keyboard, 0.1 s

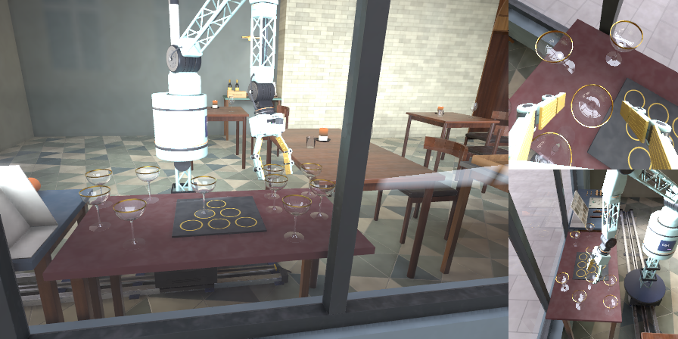R 97 416 1216, 20 94 -29, -83 0 -55, 130. Base. Camera 1340, 1 31 95, 100 -3 0

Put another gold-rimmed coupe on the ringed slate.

> d1 f6 s1
